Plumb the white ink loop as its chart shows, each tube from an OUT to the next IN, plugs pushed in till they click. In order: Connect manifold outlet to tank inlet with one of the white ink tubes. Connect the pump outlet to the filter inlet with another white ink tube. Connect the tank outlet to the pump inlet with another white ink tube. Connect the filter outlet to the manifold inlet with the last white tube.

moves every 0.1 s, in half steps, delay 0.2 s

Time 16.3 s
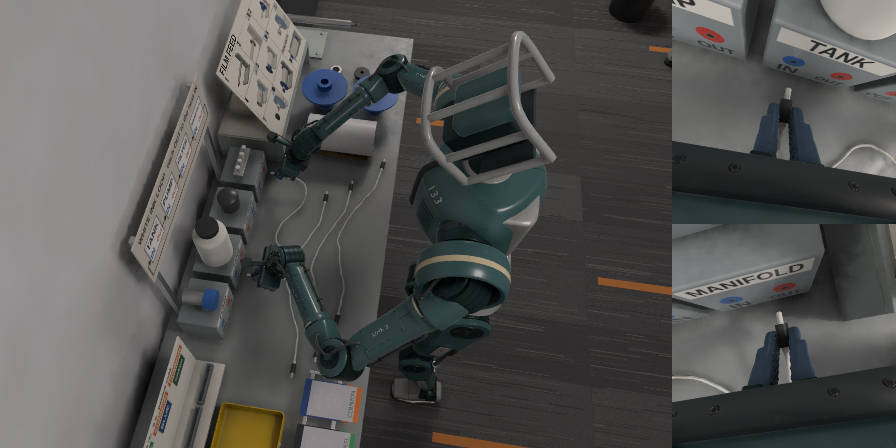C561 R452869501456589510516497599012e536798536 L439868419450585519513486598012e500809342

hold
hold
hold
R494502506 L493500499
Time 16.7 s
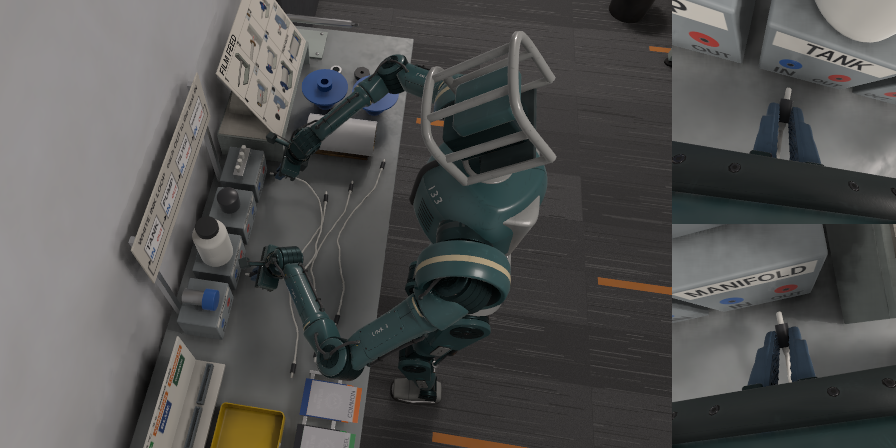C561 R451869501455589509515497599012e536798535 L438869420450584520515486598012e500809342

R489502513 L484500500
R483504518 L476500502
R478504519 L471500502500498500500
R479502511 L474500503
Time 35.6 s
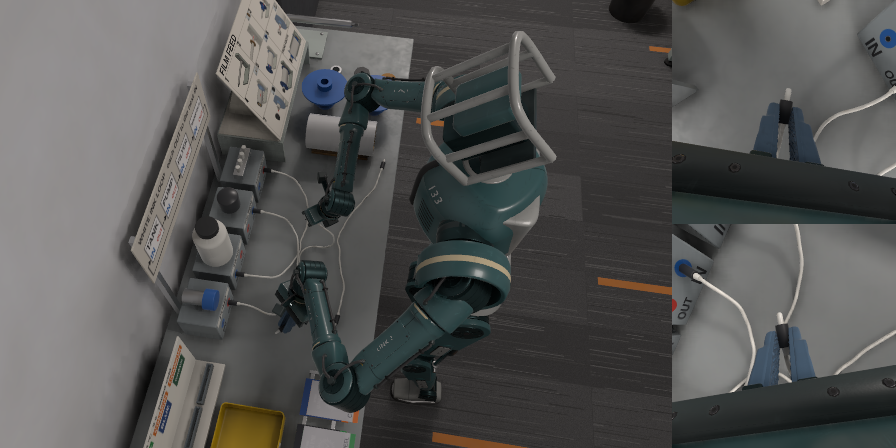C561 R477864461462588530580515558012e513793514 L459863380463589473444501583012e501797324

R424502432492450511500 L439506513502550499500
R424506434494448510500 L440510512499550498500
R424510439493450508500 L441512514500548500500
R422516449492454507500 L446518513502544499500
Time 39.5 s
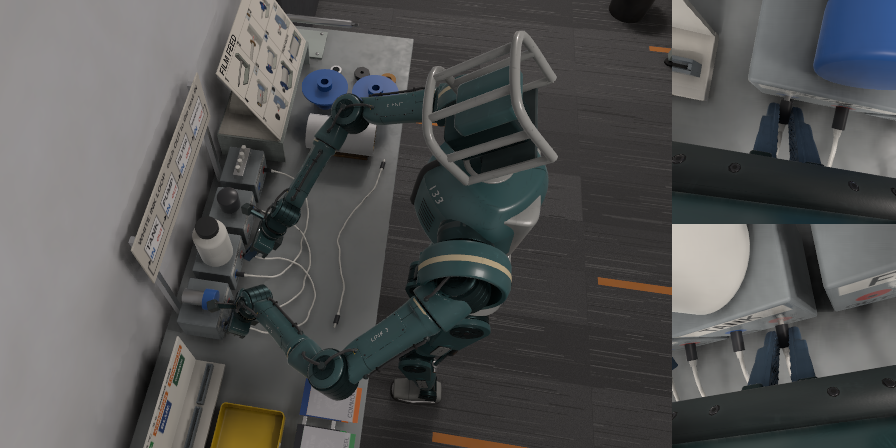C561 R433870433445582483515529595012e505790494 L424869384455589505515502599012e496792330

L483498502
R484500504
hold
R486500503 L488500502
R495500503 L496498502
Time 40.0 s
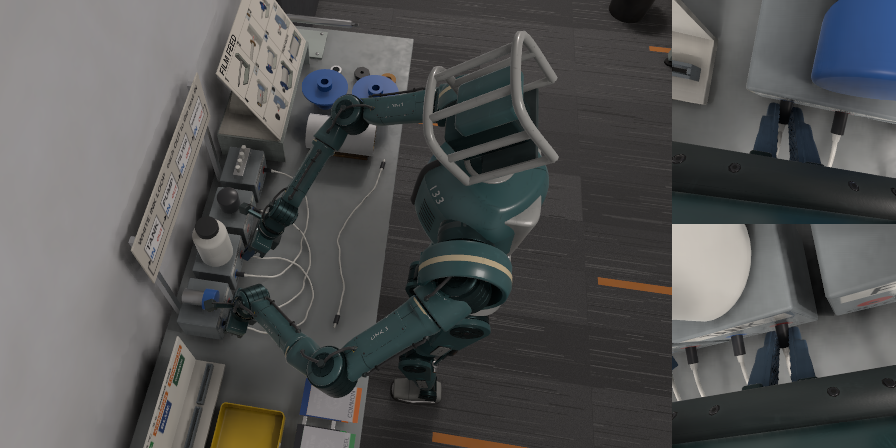C561 R432870434446582483515529595012e504790493 L423869385456590505515502599012e495792331

R503500501 L503498501
L504498500
R503500501
hold
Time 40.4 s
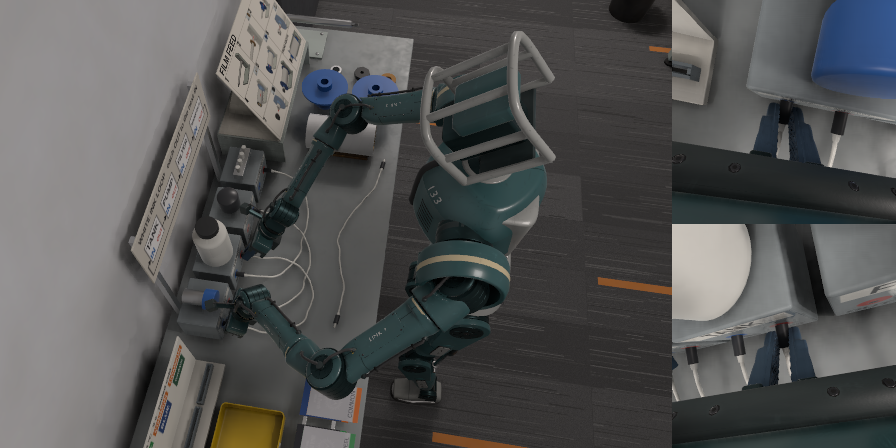C561 R432870434445582483515529595012e505790494 L423869385455589505515502599012e495792330

hold
R503500501500500500518 L504498500500500500518
hold
hold
hold
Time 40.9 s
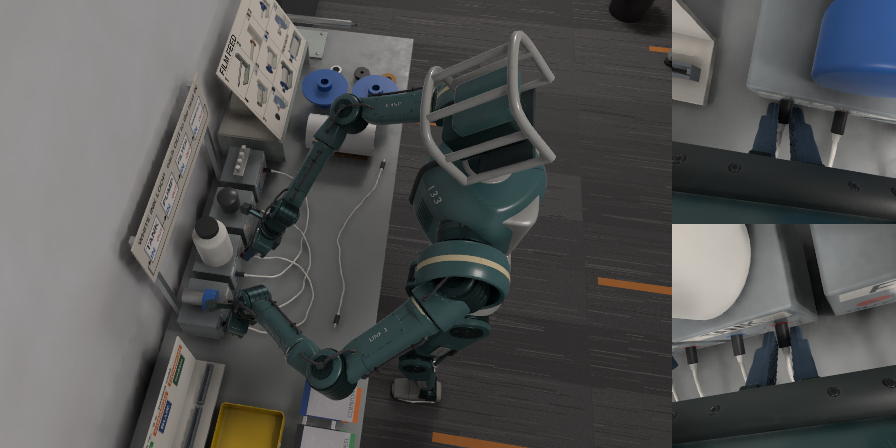C561 R433870434445582483514529595020e505790494 L423869385454589506515501599018e495792330

hold
hold
R504494500 L504496500
R513486502 L511488499
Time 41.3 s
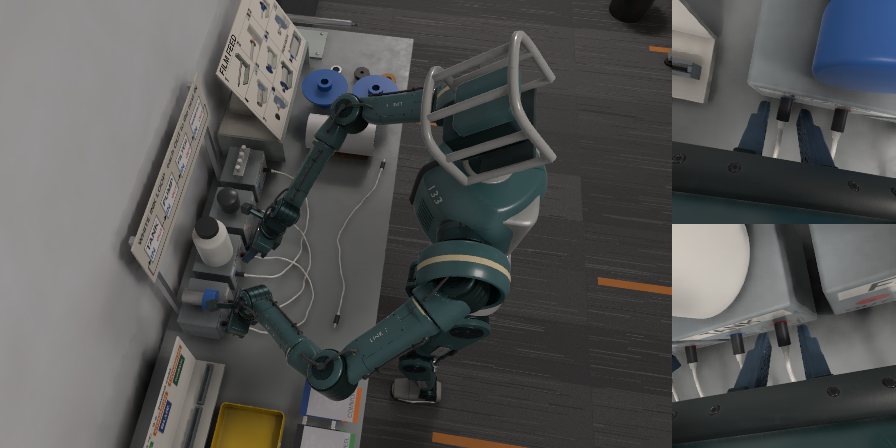C561 R433870434445582483515529595030e505791494 L424869385454589505515502599030e496792329

R526476511502504499500 L522476499500496500500e502482483
R544468522501510497500 L538464500500490500500
R562466539500522496504 L553466505500480500504
R578476560502536492500 L563474511500468500500
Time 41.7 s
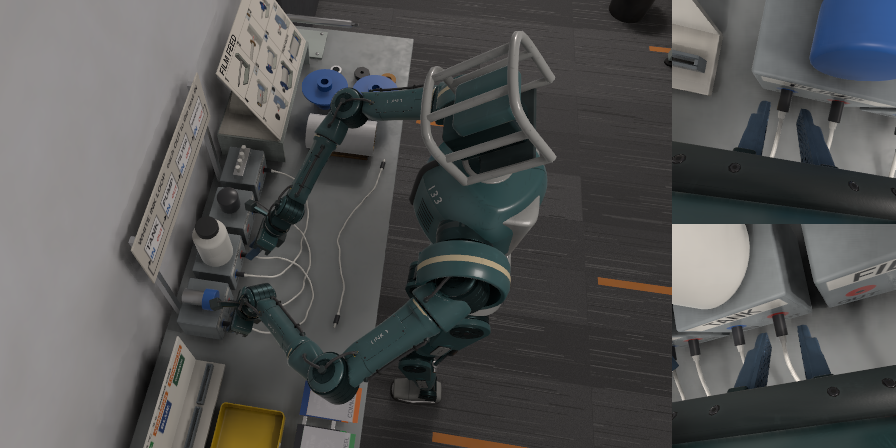C561 R437867435445582485517528594030e505789498 L427865384454589505513502599030e496790327

R588484575504546491500 L569484517498460501500
R594490581503552489500 L570488519498454501500
R597492582503554489500e528502551 L572490520500452500500
R599494583503554489500e527500547 L572492520500452500500
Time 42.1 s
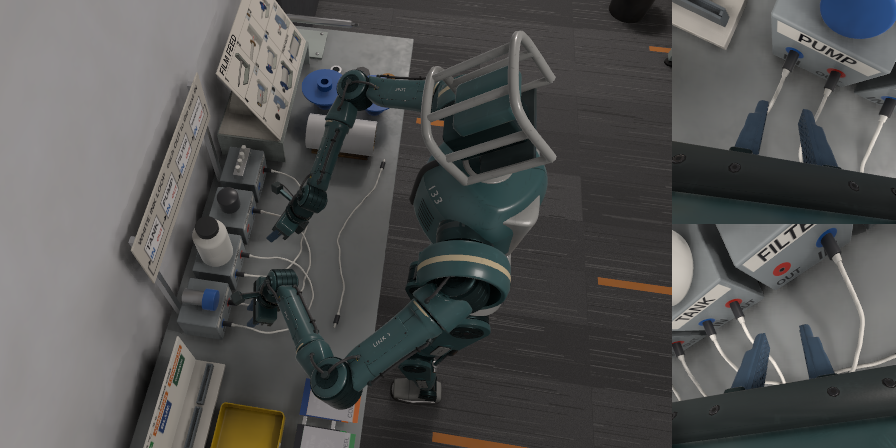C561 R454862448447585501543526587034e509787510 L441860387454589493488501599034e498790325

R601494582503554489500 L573494522498454501500
R601494582505554488500 L573494522498454501500
R601496582505554488504 L575494521501452502504
R603498581505552488500 L575494521501452502500
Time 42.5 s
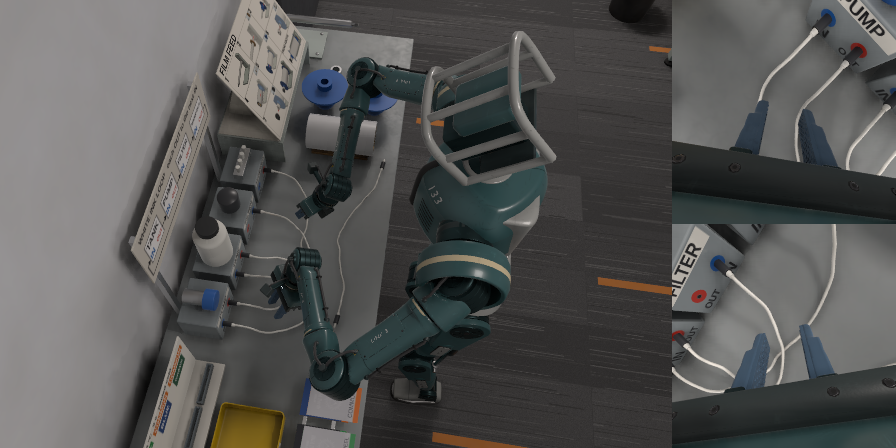C561 R475860466458588521574520564034e515787521 L457859391459589479455501589034e497795330

R604498583505554488500 L576496523498454501500
R603500581505554488497 L576498523498454501497e494524544
R605502580505554488500 L578500522500452500500e489510542
R605504580503554489500 L577502520500452500500e489504542
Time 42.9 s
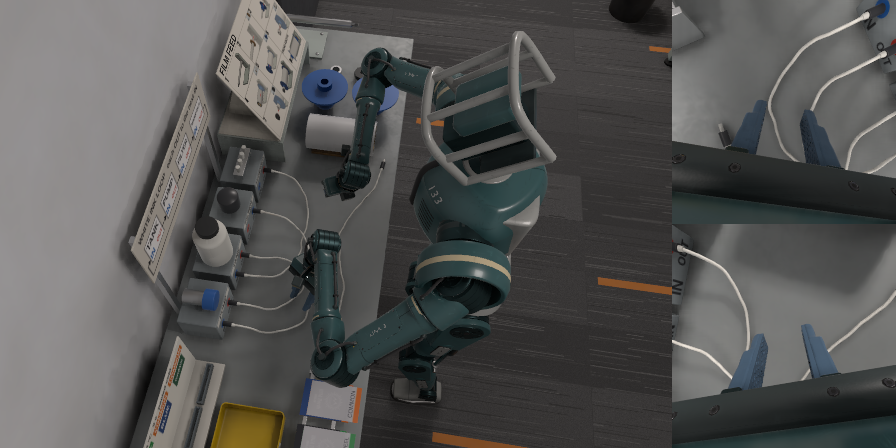C561 R497859483477590536594512531038e525789532 L473858396469589466427500568038e497802338

R602508579503552489500 L573510517500454500500e491504539
R596518577505550488500 L571518514501456502500e493506533
R581530570504544491500 L556530504500460500500e495502521
R559546559502532492500 L535546488500470500500e494494506
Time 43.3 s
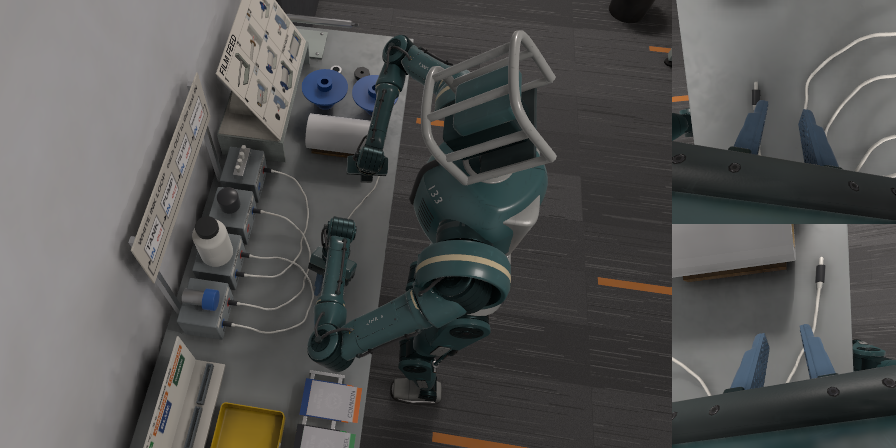C561 R518860500499590543600504494035e539788543 L489859400482589458408500540035e495804347

R538548545502518495500 L516550480500482500500e492486498
R518540529501508497500 L506540481e491484496
R505524513 L499524489e492486498
R500510504 L497510495e495492498
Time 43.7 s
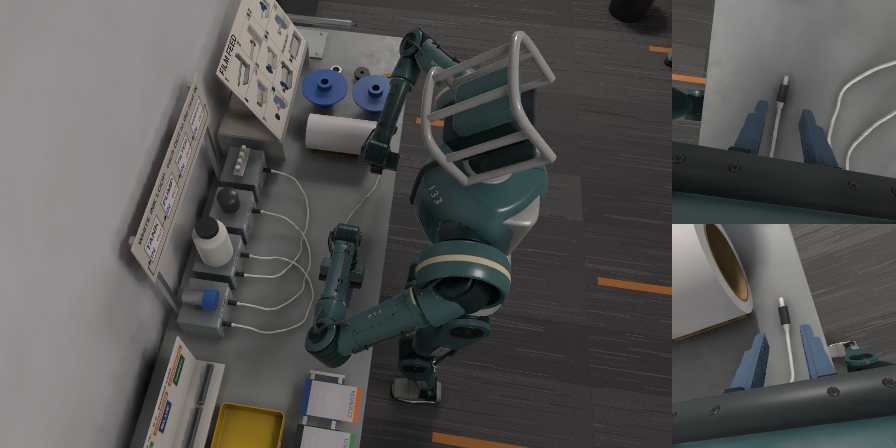C561 R530869511512589544596500473035e551788548 L496869398490589455402500522035e493803349

R500502500 L499502498
hold
hold
R501512506500500500497 L500512496500502500497
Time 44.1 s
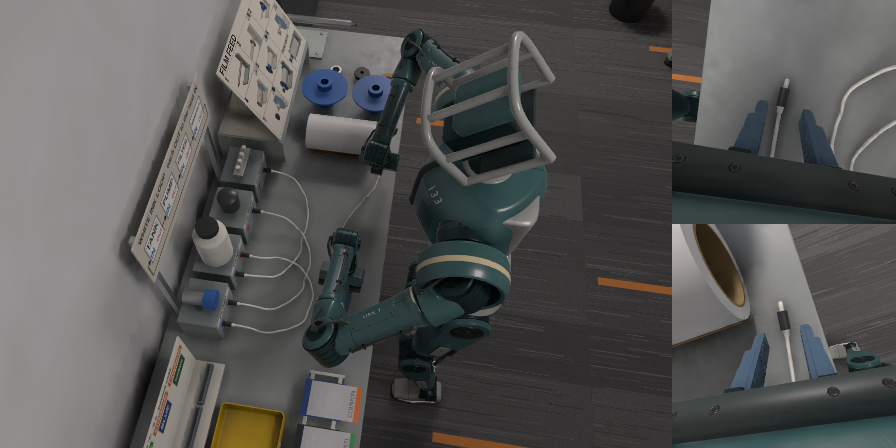C561 R530871512513589544596500473035e552788548 L496871397490589456402500522035e492801349

R505526513500500500495 L501528488500504500495
R506538519 L499538482500504500500
R506538519 L497538481500504500500
R503530514 L497530486500504500500
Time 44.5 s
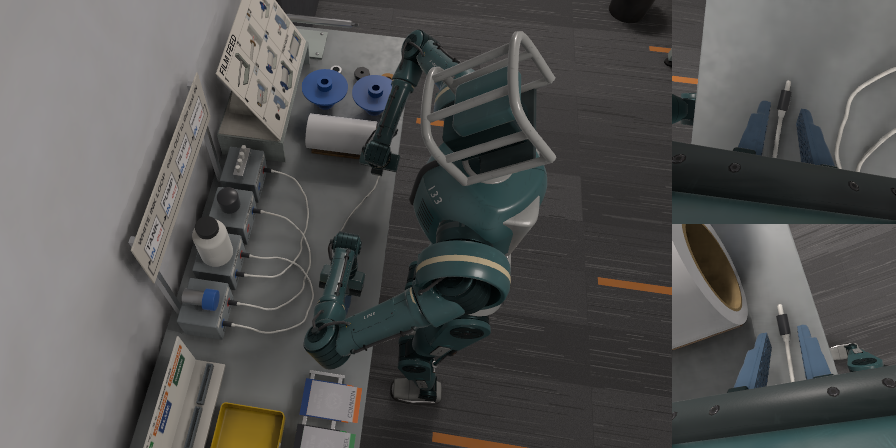C561 R530875514513589544596500473030e552789548 L496875395489589456403500523030e493802348

R502516508 L500518491
R501506502
R501502502
hold
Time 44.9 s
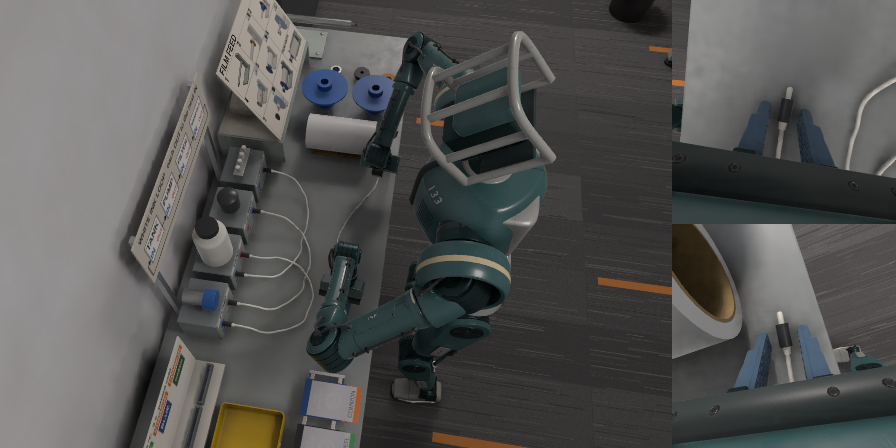C561 R531880517512589544596500473030e553790548 L496880393488589456403500525030e494804347

R501502502500500500470 L500500500500500500470
hold
hold
L500500500
hold
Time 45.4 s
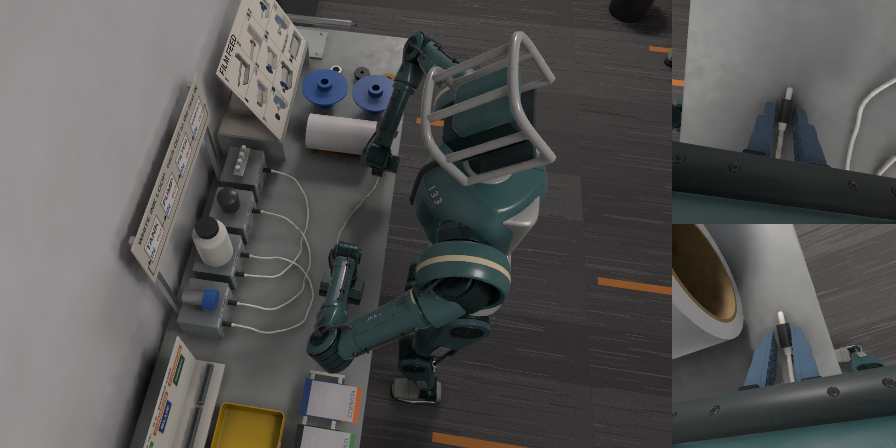C561 R531880517512589544596500473013e553790548 L496880392488589456403500525015e494804347

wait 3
R500494496e493494499 L500492504
R497484490 L500482509500502500500
R486468483500490500500 L498468522503508501500
R475456475499480503500 L493458533504516503500
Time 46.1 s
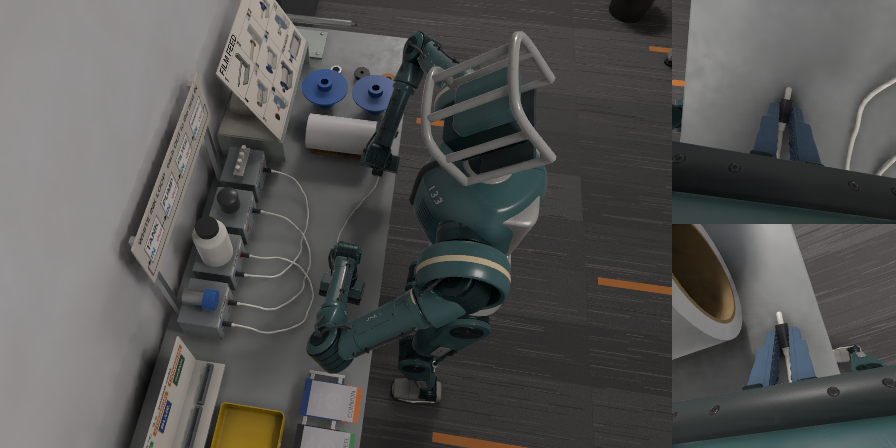C561 R531880516512589544596500473012e553790548 L496879393488589456403500525012e494804347

R457454471497468504500 L482454546504526503500
R442458468497458504500 L471460556506536503500
R427468467496452505500 L461468562509540504500
R421476468497452506500 L454476566509542504500
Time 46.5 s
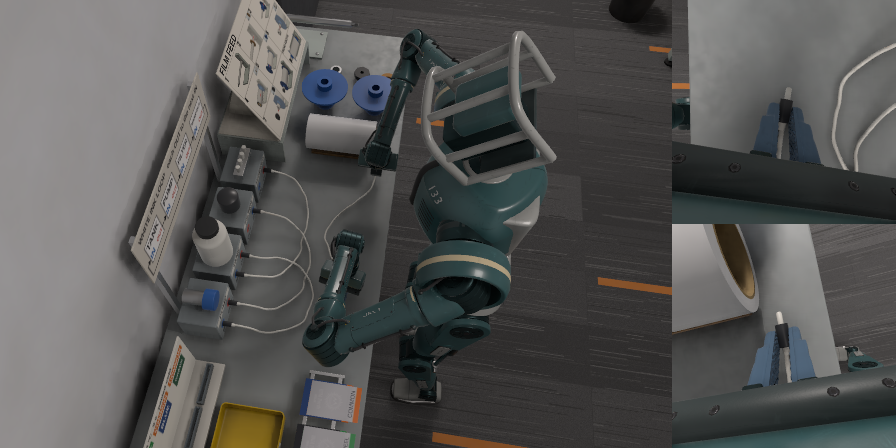C561 R526872512505590544599501486012e550788548 L494871399482590460407498537012e492800350

R419482471497452506500 L449482566507542505500
R417486472497450506500 L448486567510542506500
R415490473496450505500e470482491 L447490565509542504500
R417492472496452505500 L446492564509542504500
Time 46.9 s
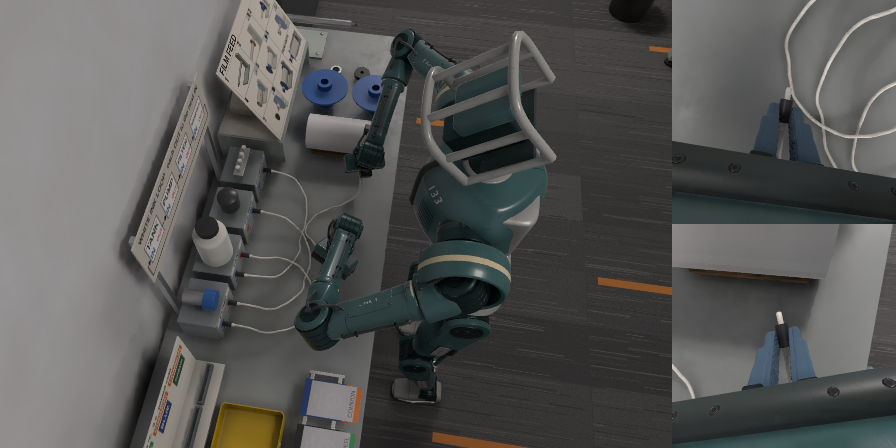C561 R510866505486591540598505522012e544786546 L485865413468591472423492563012e488795357

R415494473497452506500 L446494564509542504500
R416496475497450506500 L444496564510542506500
R416498475496450505500 L443498563510544506500e491478514
R417500477496450505500 L444502560509544504500
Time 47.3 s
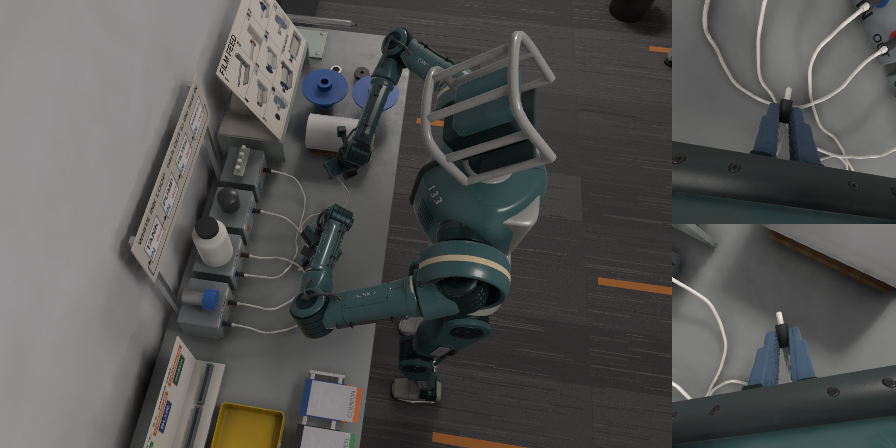C561 R492864499470591530583509555012e538783544 L473863427459591489446485583012e485790362

R417504477497450506500 L441504559509542504500
R418506478497450506500 L443506558509542504500
R419508480496452505500 L442508556509542504500
R420510482496452505500 L440510553509540504500
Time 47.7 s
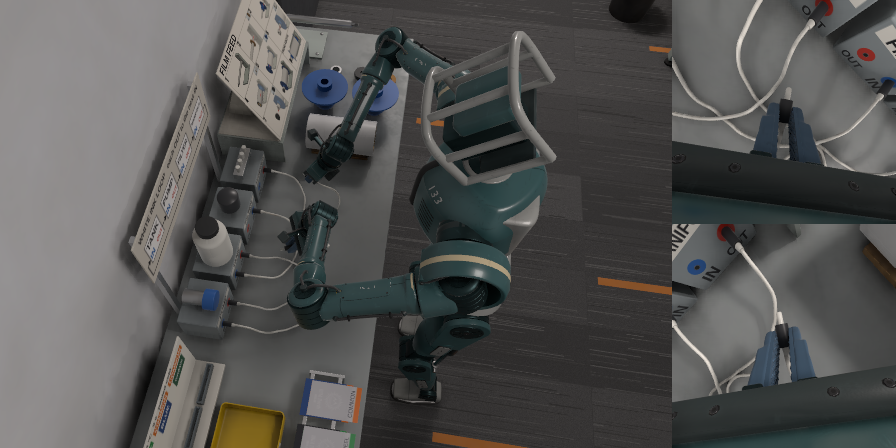C561 R473864494458590514557514581012e533781541 L461863440455589509476478595012e484787365

R423516487496458505500e467490477 L441516546509536504500
R430518492496466505500 L444518535506530503500
R447516495497478504500 L456518524505520502500
R467510497499488503500 L471512513
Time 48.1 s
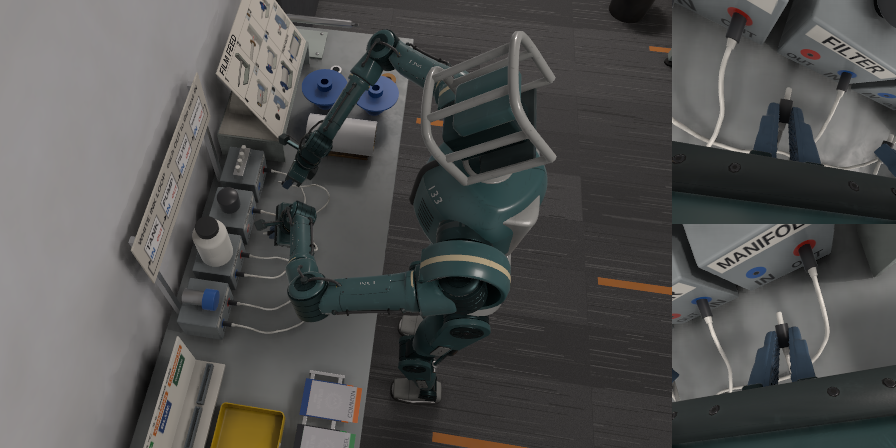C561 R456867490453588496526518595012e527779537 L448865452457586527505473596012e484787369

R486506499500496500500 L487506505501502502500
L498502501
R500500500 L502502499500500500500
hold
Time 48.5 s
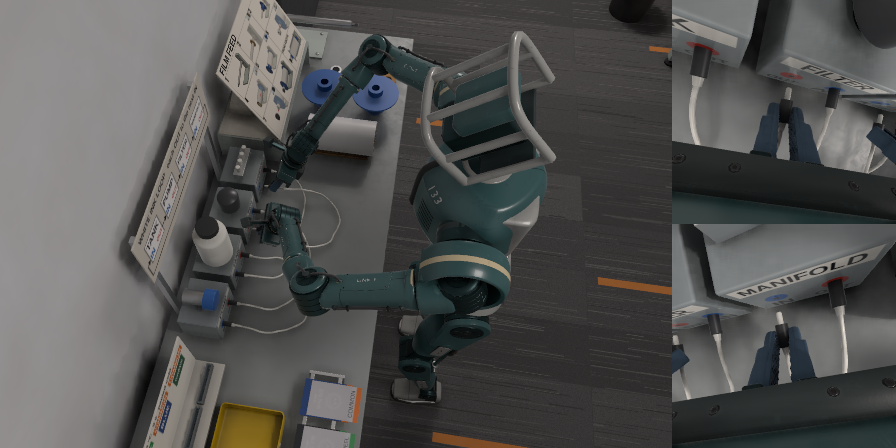C561 R448869489453587490515519597012e523779533 L441867455459585533514470594012e485788373

hold
hold
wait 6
R494502501 L495504503
R489506501 L491506505
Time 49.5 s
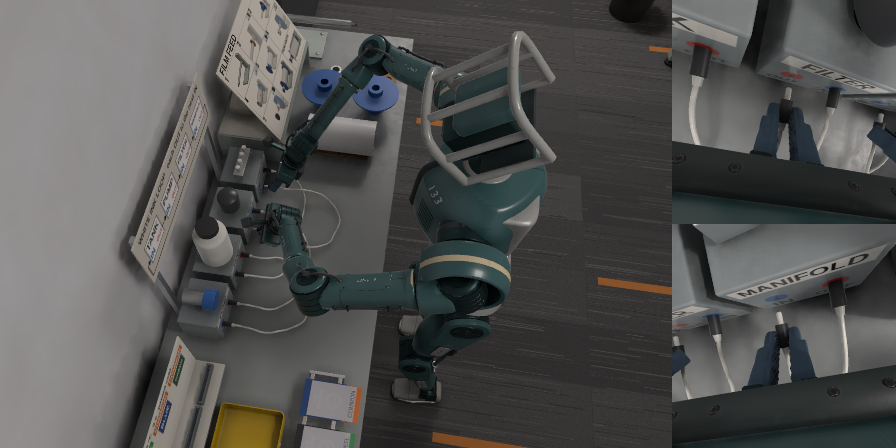C561 R448869489453588490515519597012e523779533 L441868455459585533514470594012e485788373

R485506501 L488506507500498500500
R481504503 L483504507
R480502502 L485502506
R483500502 L486500503
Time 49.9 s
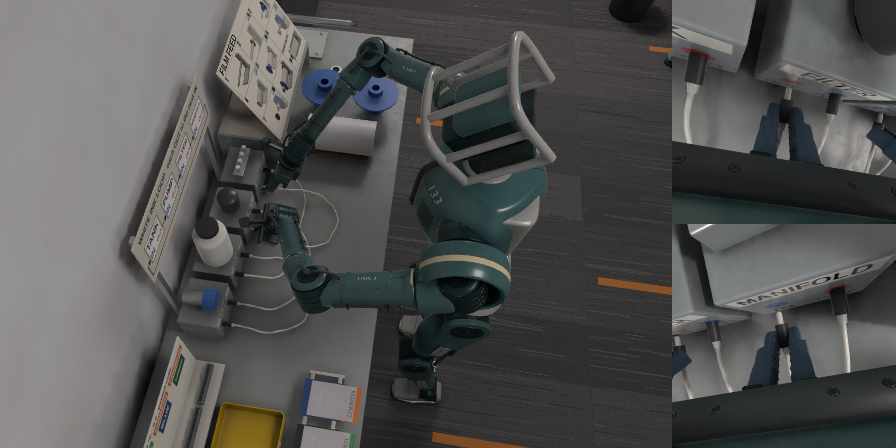C561 R445870490453588490515519597012e521780532 L439869456458585532514471595012e485789374

R486498503 L485500501
R484498504501502502500 L481500503
R481500503 L480500504
R481500503 L482500505
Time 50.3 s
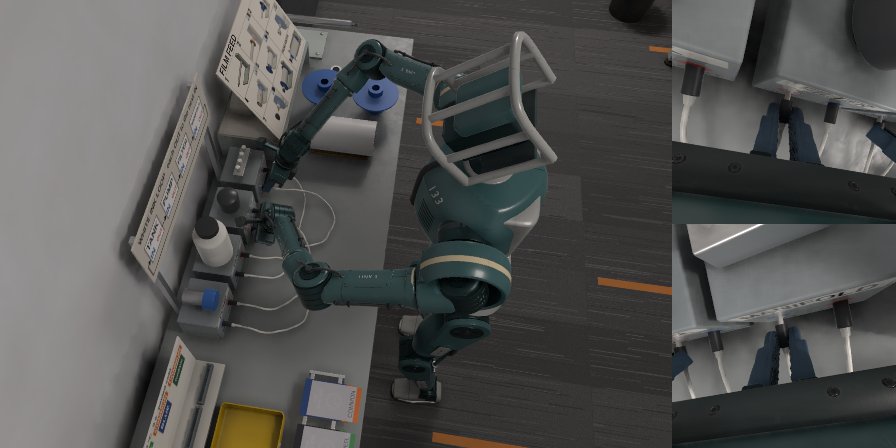C561 R443870490453588490515519597012e520780530 L437869457459585532513471595012e486789376

R480500504 L480500504
R480500504 L480500504
hold
R486500503
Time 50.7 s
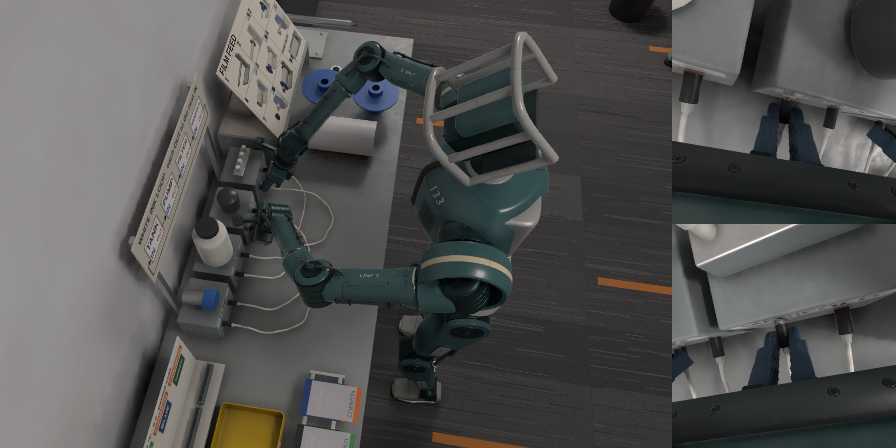C561 R441870490453588490516519597012e519780529 L435869457459586532513471595012e486790378

hold
hold
R495500503 L495500503
R503498501 L503498501e495490496
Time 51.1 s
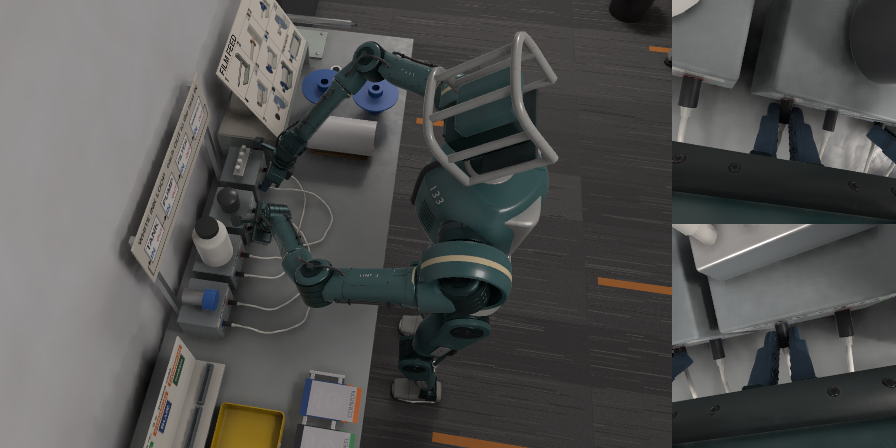C561 R441870490453588490516519597012e518780528 L435869457459586532513471595012e486790378

R504498500 L505498502
hold
hold
R504498500500500500518 L504498500500500500518
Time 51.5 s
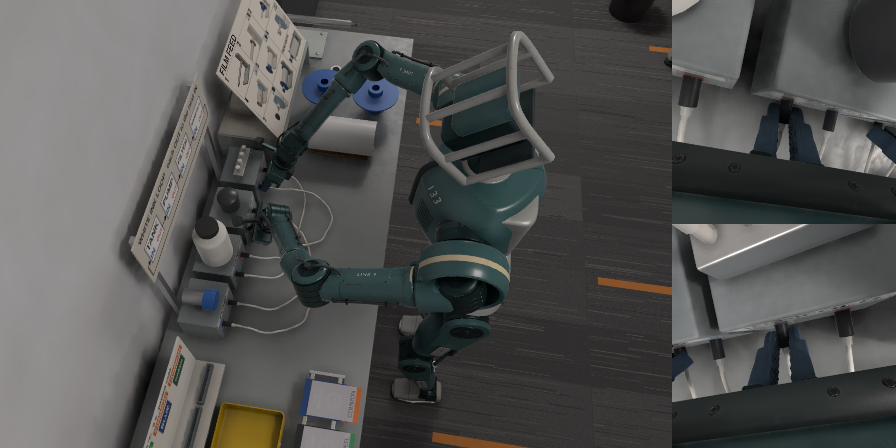C561 R441870490452587491516519597012e519780529 L435869457458585532513471595012e485789378

hold
L502500499
R500500500
R500500500 L500500500
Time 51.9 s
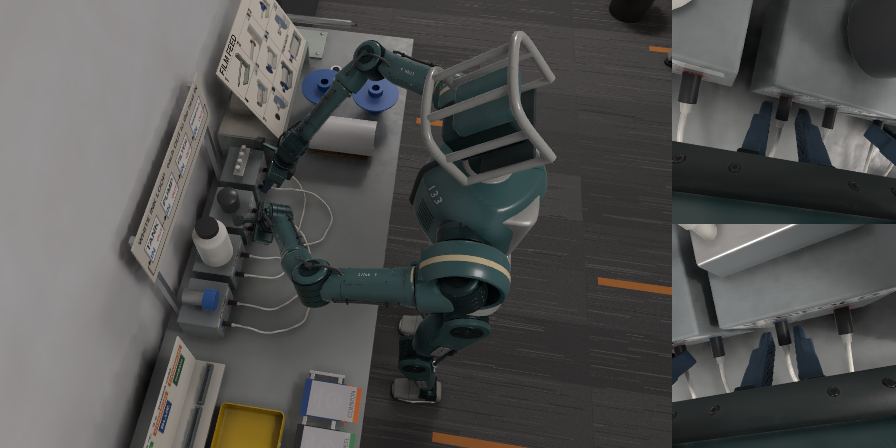C561 R442870490452587491515519597026e519780530 L436869457458585532513471595030e485789378

R505494502 L505492497
R513484502 L512484493
R526470502 L525472487
R541458505500500500513 L537458480500500500513
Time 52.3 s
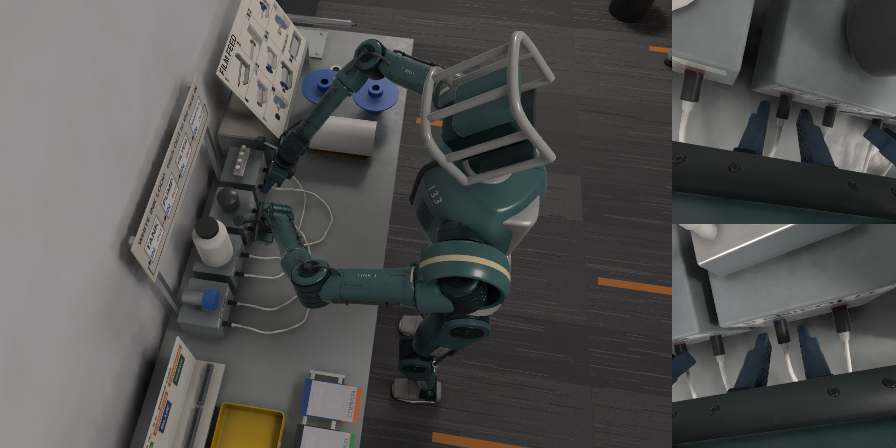C561 R442869491452587491516519597030e520780530 L436868457458585532513471595030e485788377

R558448510 L548446472
R568440513499500498520 L562440467500500500526
R577436515 L570436462
R581436515500500500508 L572434461499500498512
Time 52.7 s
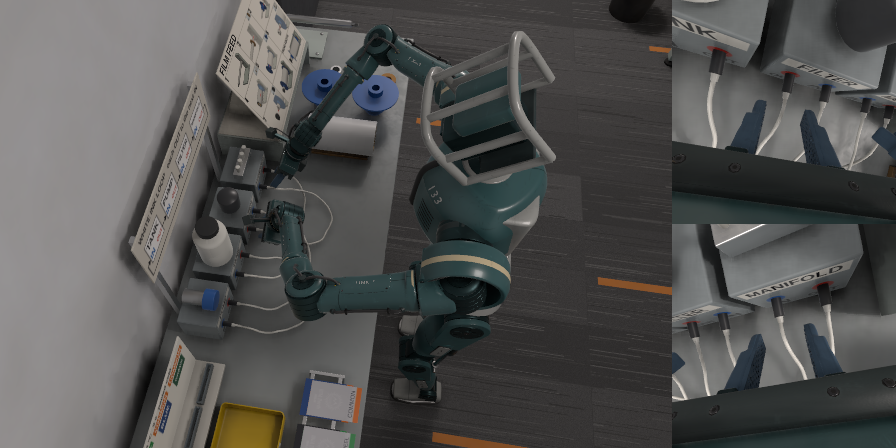C561 R452859492452587491516519597048e526775538 L445858452458585532514471595043e483783368

R579438516 L570438462
R572444516 L565444465
R556458511e552474524 L549458473
R535474506e533482514 L532472483
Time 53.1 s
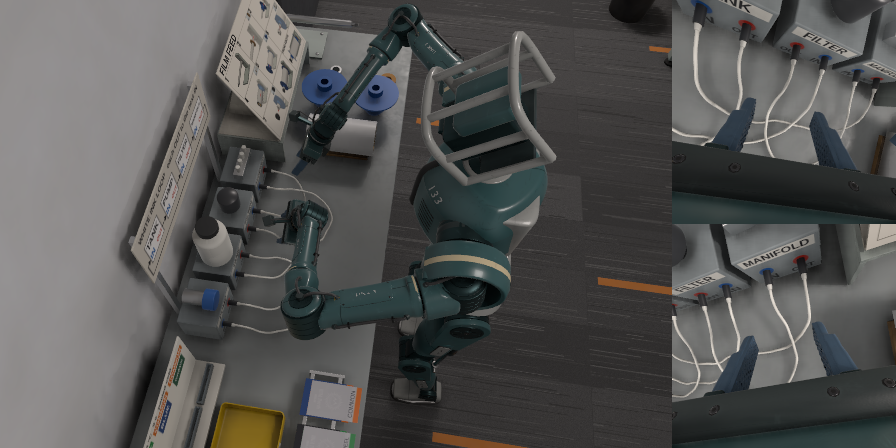C561 R469846495452587491516519597060e541768548 L460845443458585532514471595060e482775355

R515488503 L514488492
R505498502
L500500500
hold
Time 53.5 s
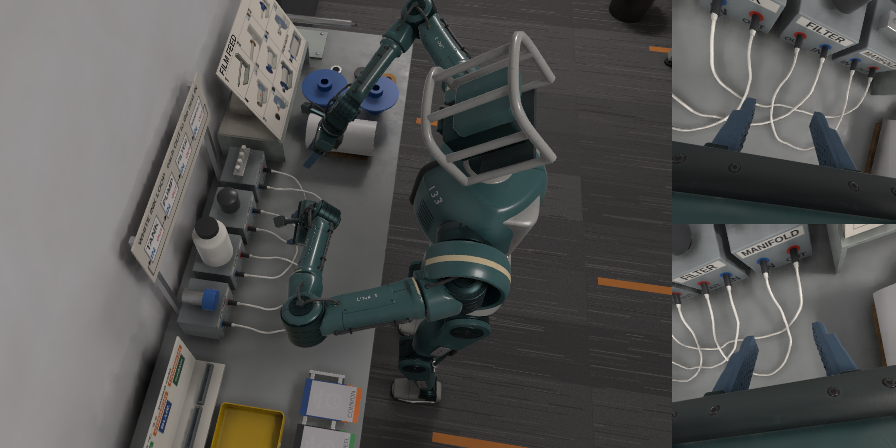C561 R476841497452587491515519597060e550764552 L466840440458585532514471595060e482771351

hold
hold
hold
hold
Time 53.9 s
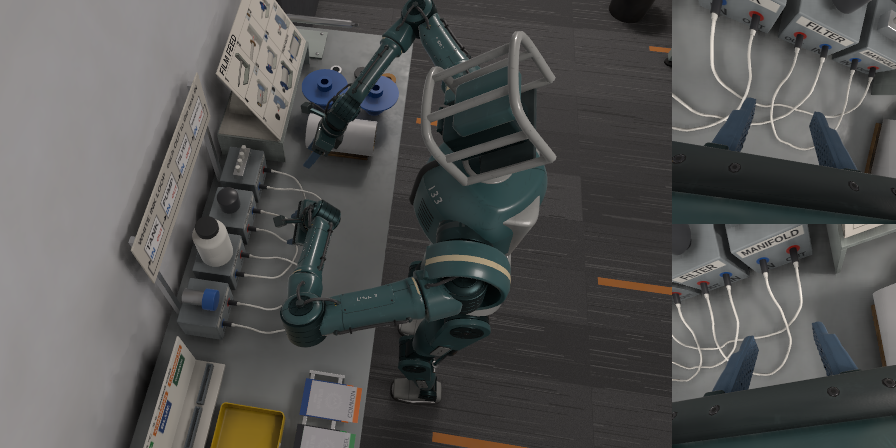C561 R476841496452587491515519597060e550764552 L466840440459585532514471595060e482771351

hold
hold
hold
hold
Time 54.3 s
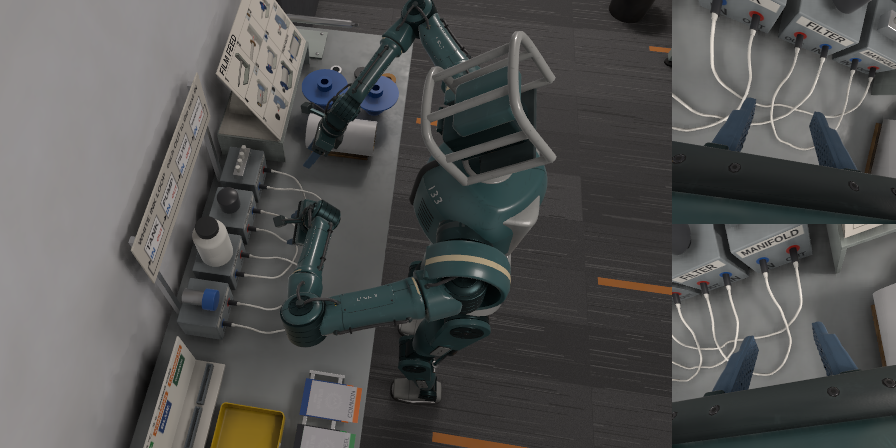C561 R476841497452587491515519597060e550764552 L466840440459585532514471595060e482771351

done
